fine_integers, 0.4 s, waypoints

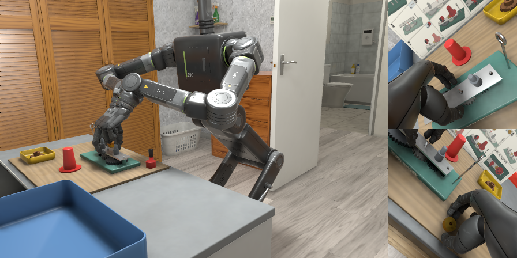R 450 -119 24, 0 0 -100, 98 17 0, 36, tips 15 22 124, 23 72 125, 7 72 125, -10 41 66, -22 40 59. L 536 46 60, 0 0 -100, -100 1 0, 42, tips 15 -19 124, 24 -76 125, 7 -76 125, -10 -43 56, -22 -41 51. Base. Camera 996 966 361, -65 -72 -24, -74 68 -3
44996,-11935,2425,20187,24071,-6,3554,1508,2157,12375,2343,7224,12508,669,7198,12500,-988,4057,6562,-2182,3959,5899,53612,4614,6007,22035,-22350,-25,4221,1508,-1886,12400,2355,-7606,12527,687,-7609,12484,-982,-4251,5620,-2197,-4145,5135,0,0,0

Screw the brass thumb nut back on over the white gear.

44994,-11949,2409,20188,24064,27,3560,1523,2145,12374,2340,7230,12506,666,7204,12496,-989,4010,6533,-2131,3966,5820,49958,7745,10989,20801,-23519,-22,4882,1512,-1421,12394,2355,-7806,12527,687,-7809,12484,-974,-4126,6402,-2097,-3945,5735,-2,8,1
